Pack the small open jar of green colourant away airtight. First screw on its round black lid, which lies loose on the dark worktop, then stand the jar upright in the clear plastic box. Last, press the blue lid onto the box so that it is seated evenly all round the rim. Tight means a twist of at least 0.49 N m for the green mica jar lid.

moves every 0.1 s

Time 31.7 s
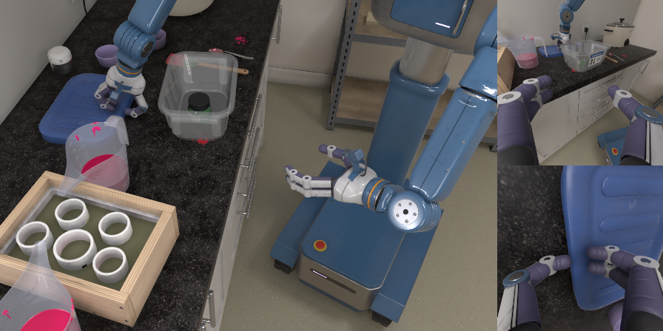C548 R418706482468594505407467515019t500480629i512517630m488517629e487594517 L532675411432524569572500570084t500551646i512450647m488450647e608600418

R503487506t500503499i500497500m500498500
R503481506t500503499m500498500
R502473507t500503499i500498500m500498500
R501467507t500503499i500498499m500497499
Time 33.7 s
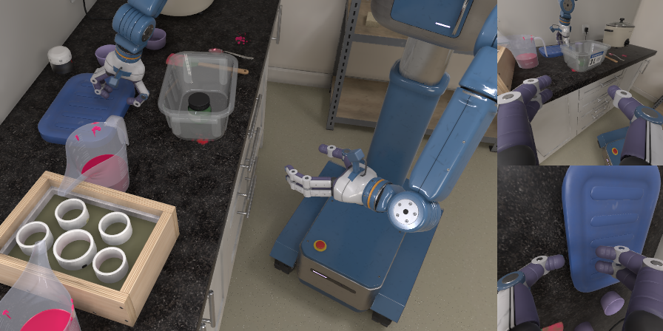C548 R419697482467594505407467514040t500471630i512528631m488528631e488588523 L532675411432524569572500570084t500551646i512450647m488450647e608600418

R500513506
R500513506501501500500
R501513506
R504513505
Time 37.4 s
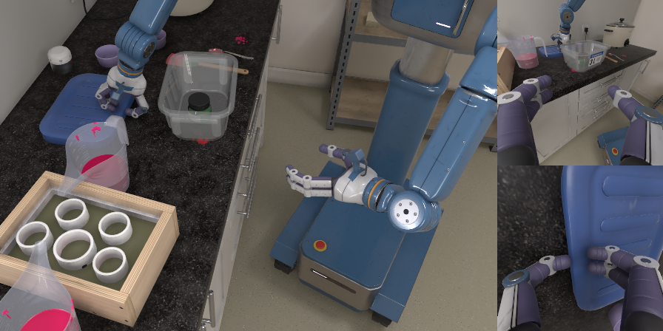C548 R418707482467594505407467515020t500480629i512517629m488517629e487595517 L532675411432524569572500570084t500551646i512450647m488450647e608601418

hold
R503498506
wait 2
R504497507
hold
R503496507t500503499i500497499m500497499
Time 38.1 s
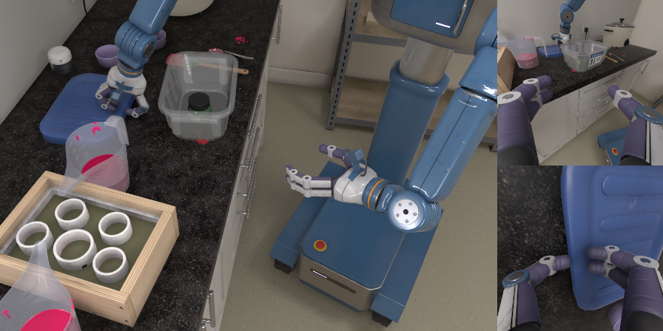C548 R418706482467594505407467515020t500480629i512517630m488517630e487594517 L532675411432524569572500570084t500551646i512450647m488450647e608600418

R503495506
R503494506
R503493506
R503492506t500503499
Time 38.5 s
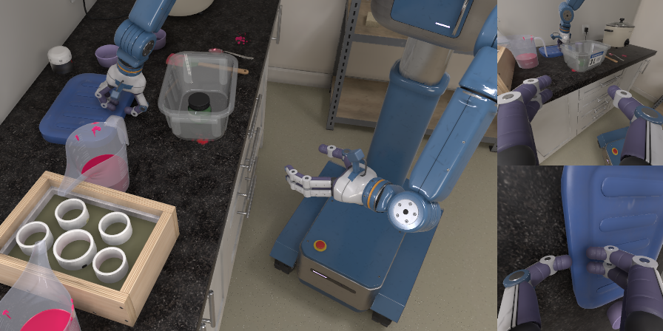C548 R418706482467594505407467515018t500481629i512516630m488516630e487594518 L532675411432524569572500570084t500551646i512450647m488450647e608600418

R504490506t500504498i500497499m500497499
R504489506
R503488506t500505498i500496498m500495498
R503489506i500495498
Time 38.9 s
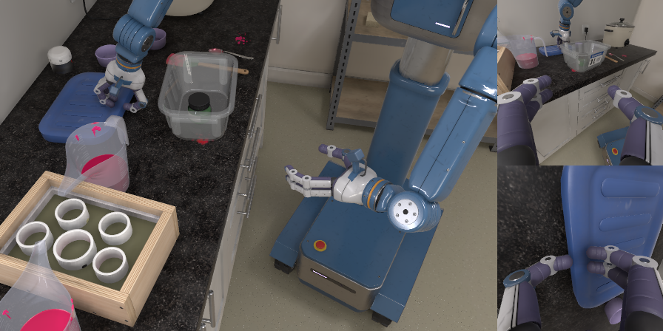C548 R418702482467594505407467515018t500481629i512516631m488516631e488592520 L532675411432524569572500570084t500551646i512450647m488450647e608600418

R504490506t500505498i500494497m500494497
R504492506
Rt500506498i500493496m500493496
hold
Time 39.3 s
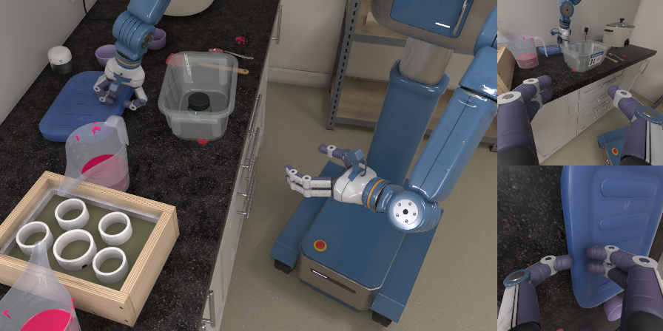C548 R418700482468594505407467515018t500482628i512517631m488517631e488590521 L532675411432524569572500570084t500551646i512450647m488450647e608600418

R503497506
hold
R503495506
R503493506
R503490506
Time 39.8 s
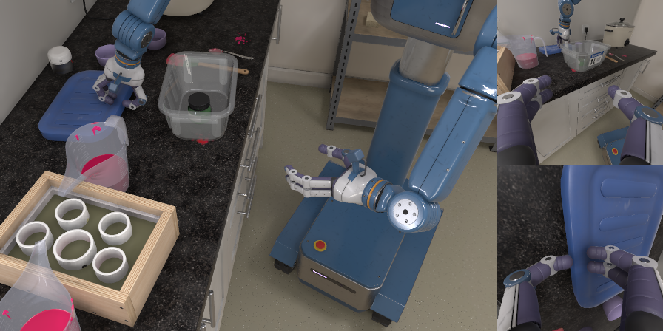C548 R418700482468594505407467515018t500482629i512517631m488517631e488590521 L532675411432524569572500570084t500551646i512450647m488450647e608600418

R503488506i500492495m500492495
R502485506
R502484507
R502484507
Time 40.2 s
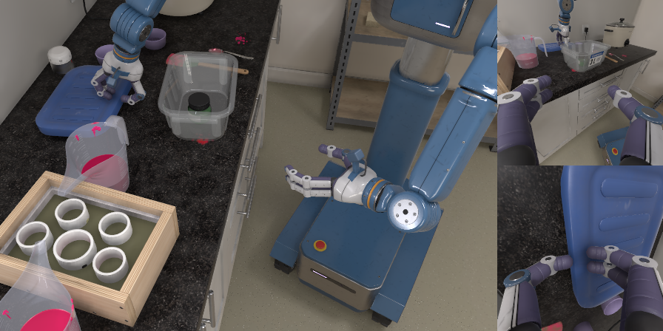C548 R418696482467594505407467514018t500482629i512516631m488516631e488588523 L532675411432524569572500570084t500551646i512450647m488450647e608600418

R502485507
R503487506
R503490506
R503493506
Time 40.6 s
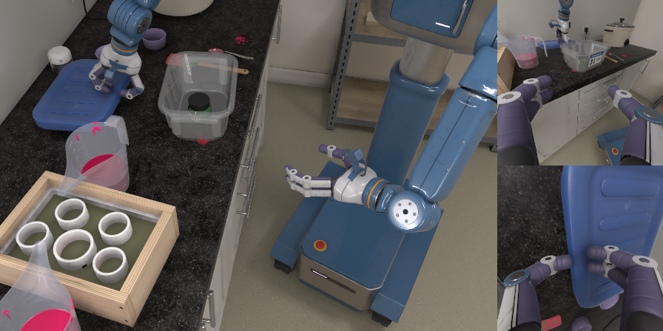C548 R417691482467594505407467515018t500481629i512516631m488516631e488586525 L532675411432524569572500570084t500551646i512450647m488450647e608601418

hold
Rt500506499m500492495
hold
R504496506
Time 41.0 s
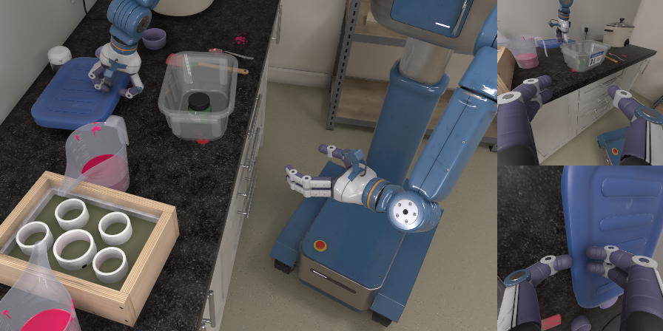C548 R417691482467594505407467515018t500481629i512516631m488516631e488586525 L532675411432524569572500570084t500551646i512450647m488450647e608600418

R509490506
R516483507500500501500
R523474507500499502500
R529467508501499502500
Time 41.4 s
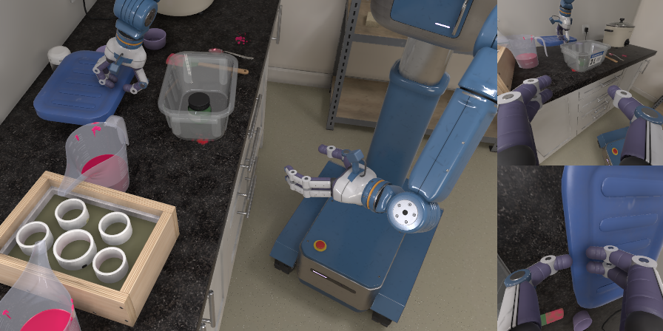C548 R421687482467594505407466514018t500481630i512516630m488516630e489581532 L532675410432524569572500570084t500551646i512450647m488450647e608601418

R535461509501499501500
R539458509501499501500
R544463510502499501500
R550471511502498500500
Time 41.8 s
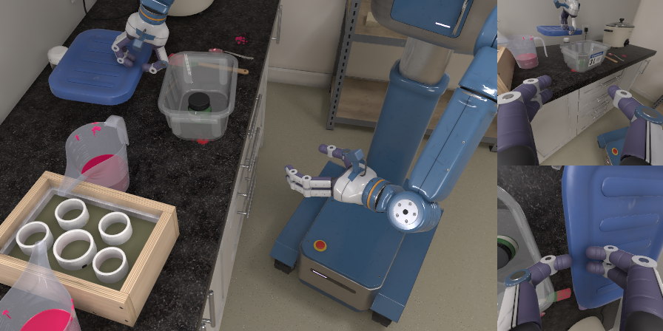C548 R434671482463593504408463511018t500481630i512516630m488516630e493575548 L532675411432524570572500570084t500551646i512450647m488450647e608601418

R555483511
R558493511501499499500
R559500511502498499500
R559502510502498499500
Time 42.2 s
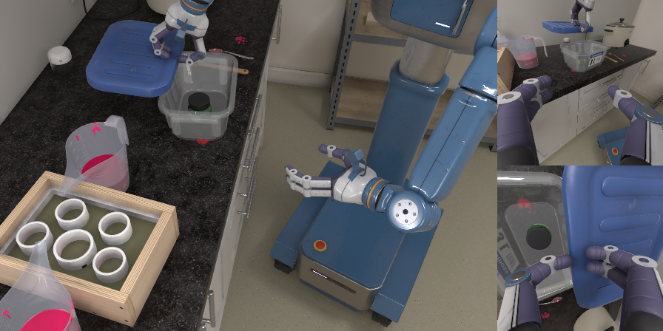C548 R459665482462593503408462508018t500481630i512515630m488515630e495575557 L532675411432524570572500570084t500551646i512450647m488450647e608601418

R555502510502498499500
R551502510501498498500
R545503510
R536504509501499496500
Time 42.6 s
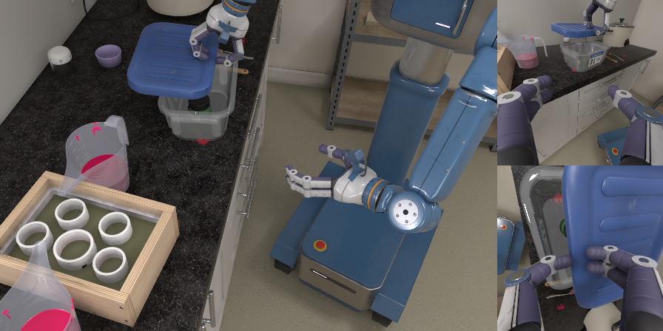C548 R480666483462593502408462505018t500481630i512515630m488515630e500566553 L532675411432524569572500570084t500551646i512450647m488450647e608601418

R527506509501499495500
R519506508500499494500
R511504508
hold
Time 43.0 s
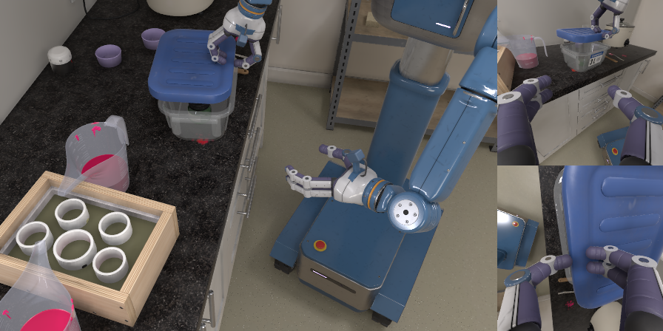C548 R489668483468595502405468503018t500481630i512515630m488515630e503561550 L532675410432524569572500570084t500551646i512450647m488450647e608601418

R500499508
hold
R500500507500501499500
R499505508500501493500
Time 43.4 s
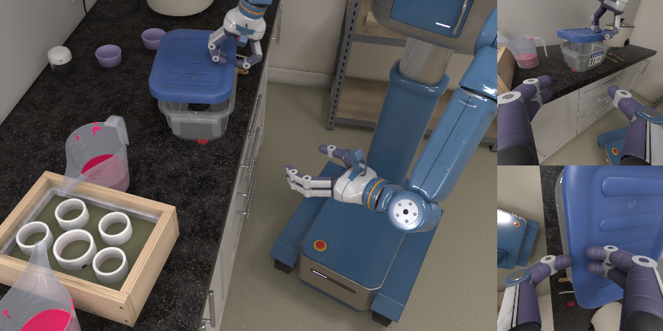C548 R490668483469595502405469503018t500481630i512515630m488515630e503562550 L532675411432524569572500570084t500551646i512450647m488450647e608601418

R499510509500500488500
R499512510500500491500
R500512510
R503508509
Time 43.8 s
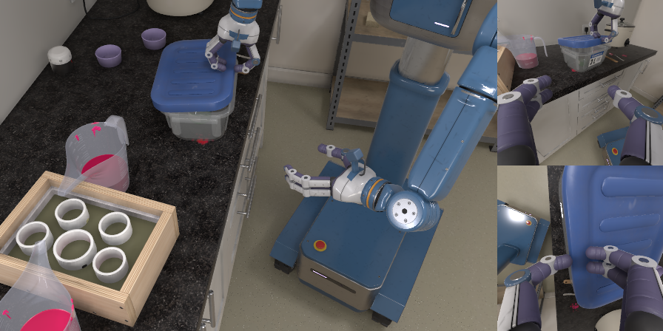C548 R489674484480598501402480503018t500481630i512515630m488515630e497570554 L532675411432524569572500570084t500551646i512450647m488450647e608600418

R506504507
R506502508501500501500
R505503509500501502500
R503504509500501503500
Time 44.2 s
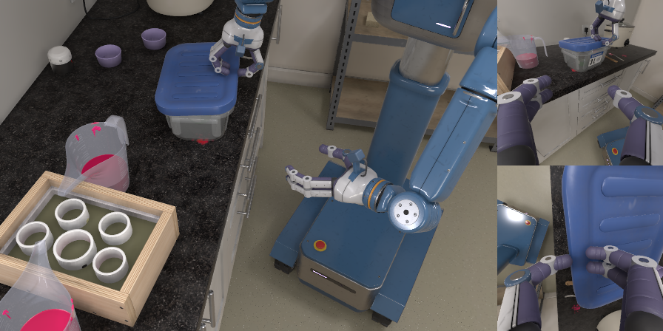C548 R491676483478598501403478503018t500481630i512515630m488515630e498567550 L532675410432524569572500570084t500551646i512450647m488450647e608600418

R503504508500500503500
R503504507501500504500
R503504507501500504500
R502503507500500503500
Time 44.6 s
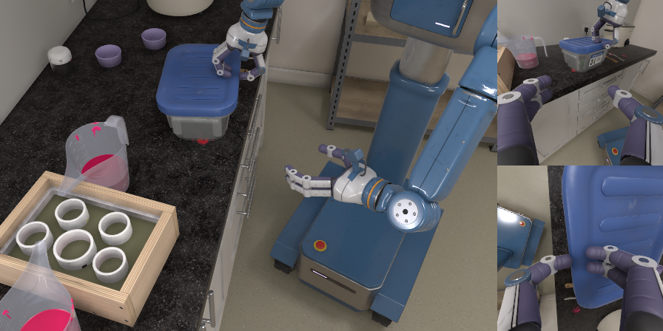C548 R492678483472596502404472503018t500481630i512515630m488515630e500563542 L532675411432524569572500570084t500551646i512450647m488450647e608600418

R501502507500500502500
R500501508
hold
hold
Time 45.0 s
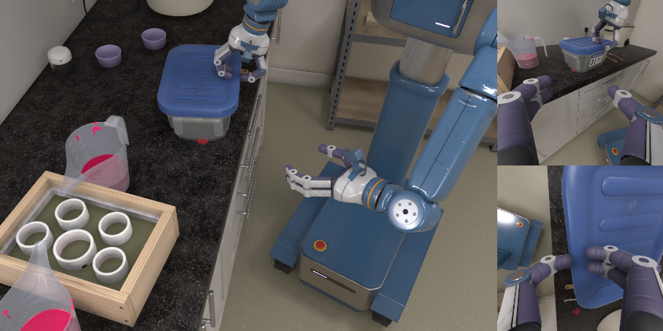C548 R493679483471596501404471503018t500481630i512515630m488515630e501562540 L532675411432524569572500570084t500551646i512450647m488450647e608601418

Rt500505497i500495497m500495497
R499499507t500502499i500498499m500498499
R499498507t500499500i500501500m500501500
Rt500497500i500504500m500504500
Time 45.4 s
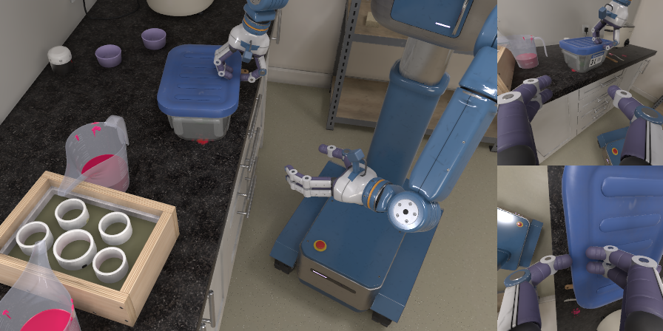C548 R493678483471596501404471503018t500481630i512515630m488515630e501562540 L532675411432524569572500570084t500551646i512450647m488450647e608601418

Rt500494500i500506500m500506500
Rt500487500i500513500m500513500
R500499507t500490500
R500497507
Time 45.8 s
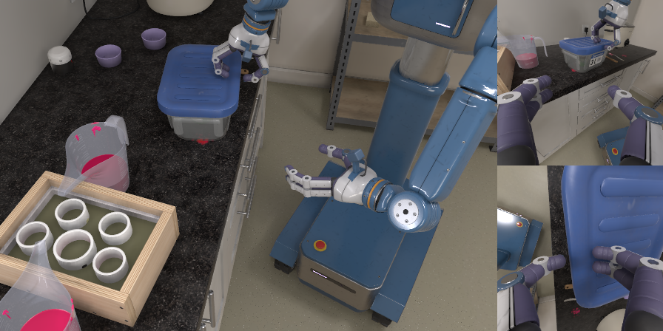C548 R493678483471596501404471503035t500472631i512524630m488524630e501562540 L532675411432524569572500570084t500551646i512450647m488450647e608601418

R500489507i500504501m500504501
R497481508501501499500t500500499
R488479509501501495500
R477484509502501490500
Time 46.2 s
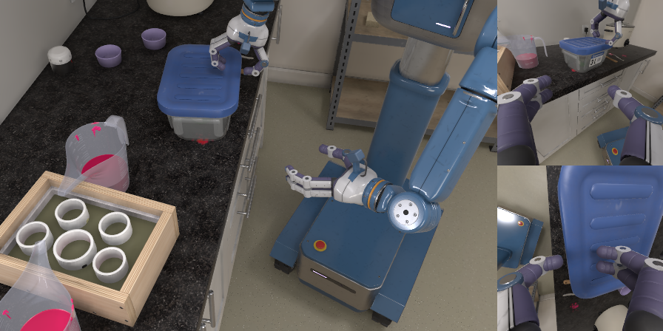C548 R491672483473596502404473503044t500468630i512530631m488530631e501563548 L532675410432524569572500570084t500551646i512450647m488450647e608601418

R470492510503501487500
R467499510503501486500
R472502508503501487500
R478501508502501490500
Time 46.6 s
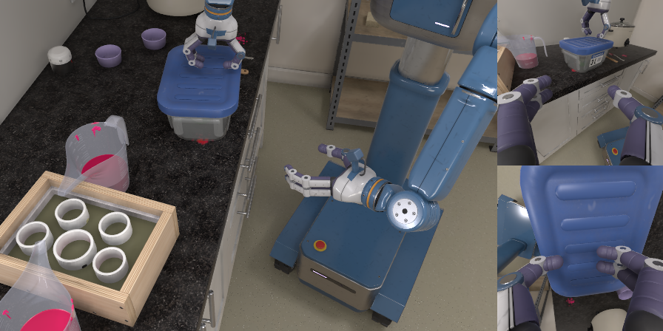C548 R479671483492600505400492504044t500469629i512530631m488530631e495574556 L532675411432524569572500570084t500551646i512450647m488450647e608601418

R483499508502501493500
R488499509501501494500
R494499509
hold
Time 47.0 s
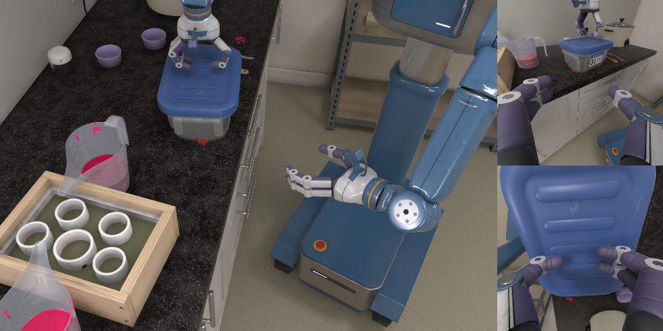C548 R473671483500600507400500504044t500469629i512530631m488530631e495574553 L532675411432524569572500570084t500551646i512450647m488450647e608600418

R502499508
hold
Rt500497502i500505504m500505504
R503499509501500499500t500493510i500516516m500516516
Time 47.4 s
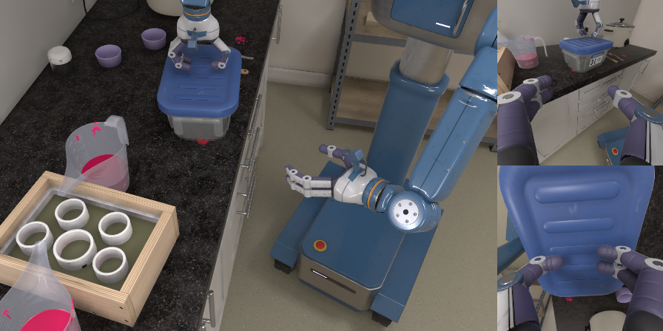C548 R472671483500600507400500504044t500468629i512530631m488530631e495574553 L532675411432524569572500570084t500551646i512450647m488450647e608601418

R502500510t500484515m500515514
R502502510t500487513i500510509m500510509
R502503509i500503503m500504503
R503504508i500501501
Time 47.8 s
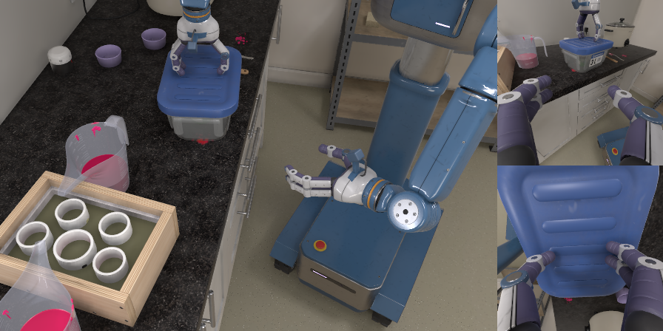C548 R473673484501600507400500504077t500453646i512546646m488546646e494574552 L532675411432524569572500570084t500551646i512450647m488450647e608601418

R502504508i500501500
R502506509t500500499
R502508509
R502510509t500499500
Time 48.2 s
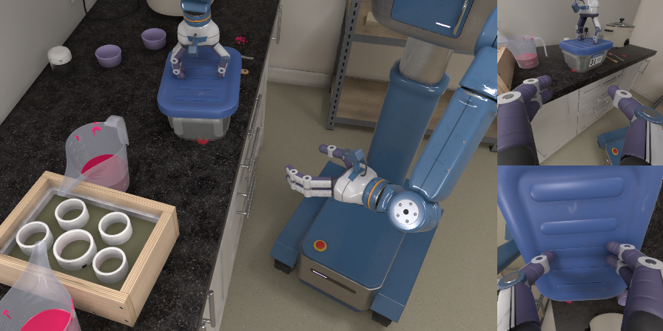C548 R473675483500600507400500504077t500453645i512547646m488548647e494575551 L532675411432524569572500570084t500551646i512450647m488450647e608600418

R502511509
R502511509
R502512509
R502514509t500499500
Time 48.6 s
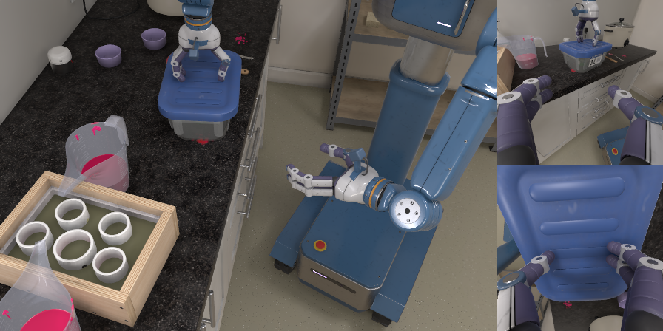C548 R473677483500600506400499504078t500453645i512547645m488548647e493575550 L533674411432524569572501570084t500551646i512450647m488450647e608601418

R502517509i500500502m500499500
R501518509m500498500
R501519509t500497501
Ri500499503m500497500
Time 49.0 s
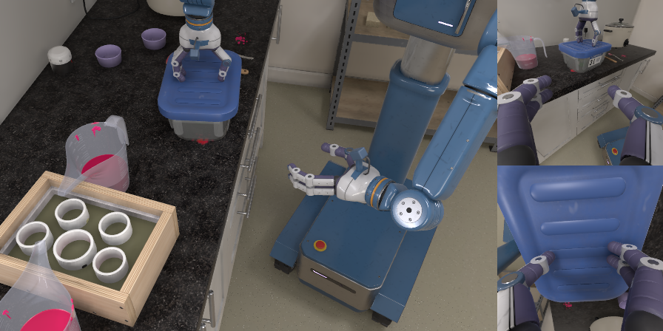C548 R473677483499600506400499504078t500453644i512548645m488549646e493576550 L533674411432524569572501570084t500551646i512450647m488450647e608601418

Rt500497502i500498503
hold
Ri500498503m500497500
R500517509t500496502
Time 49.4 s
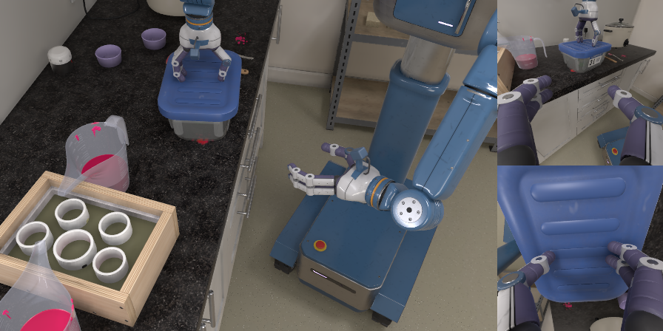C548 R473677483499600505400499504077t500453645i512548646m488547646e493576550 L533674411432524569572501570084t500551646i512450647m488450647e608601418

R500509509
R501498509t500495502i500497503m500501500
R501484509
R502469509t500499500
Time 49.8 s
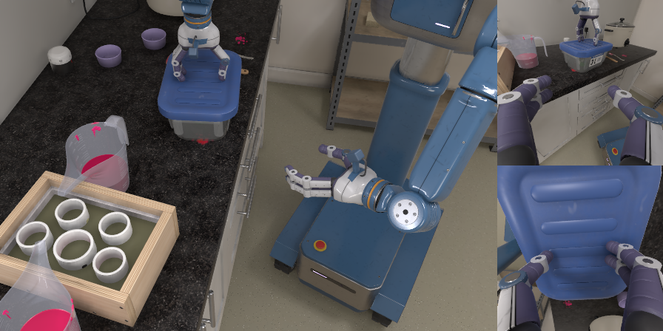C548 R472675483500600506400500504080t500449647i512546648m488546646e494576552 L532675410432524569572500570084t500551646i512450647m488450647e608601418

R504462510t500502499i500500499m500501500
R505465510t500503498i500501498
R503474509t500502499
R501483507
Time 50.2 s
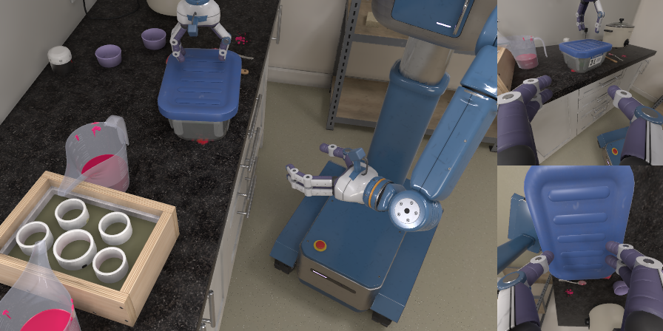C548 R473662484500600507400500504078t500451646i512546647m488546646e497571556 L532674411432524569572501570084t500551646i512450647m488450647e608600418

R500491507
Ri500501500
hold
hold
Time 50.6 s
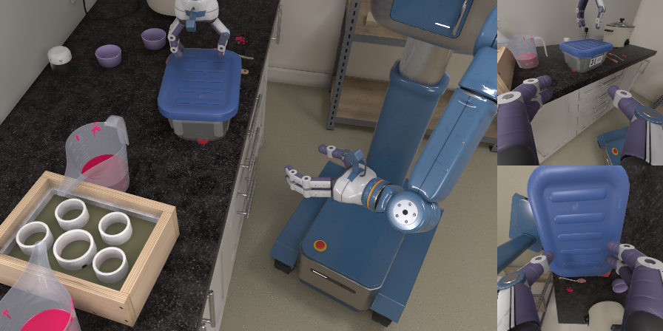C548 R473659483501600507400500504078t500452646i512547647m488546646e498570556 L532675410432524569572500570084t500551646i512450647m488450647e608600418

hold
R501500508
hold
R501500508
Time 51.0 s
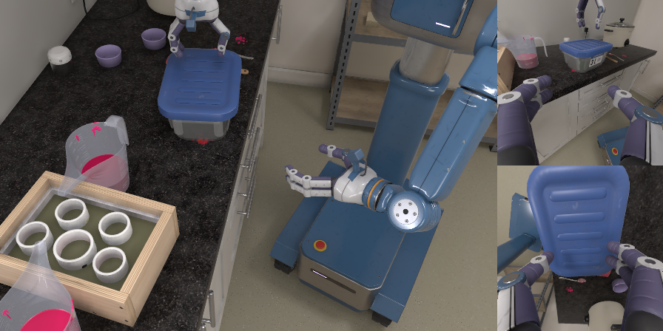C548 R472659484501600507400500504078t500452646i512547647m488546646e498570556 L532675411432524569572500570084t500551646i512450647m488450647e608600418

hold
hold
hold
hold
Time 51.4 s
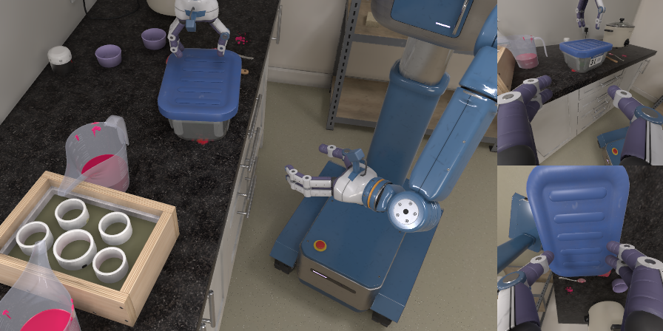C548 R472659484501600507400500504078t500452646i512547647m488546646e498570556 L532675411432524569572500570084t500551646i512450647m488450647e608600418

hold
hold
hold
hold
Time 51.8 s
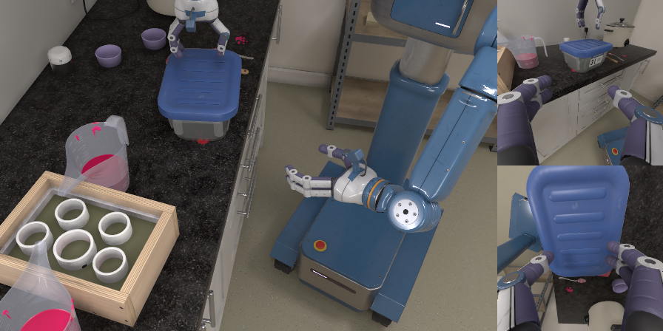C548 R472659484501600507400500504078t500452646i512547647m488546646e498570556 L532675411432524569572500570084t500551646i512450647m488450647e608600418

hold
hold
hold
hold
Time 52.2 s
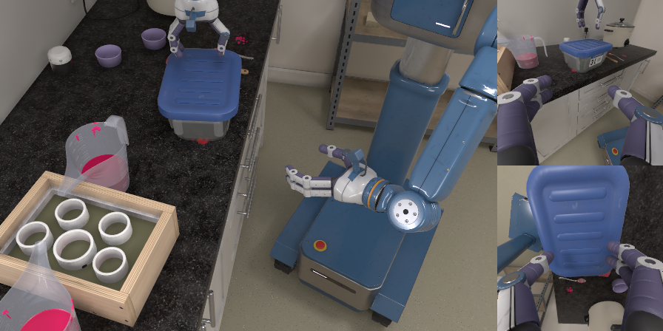C548 R472659484501600507400500504078t500452646i512547647m488546646e498570556 L532675411432524569572500570084t500551646i512450647m488450647e608600418

done
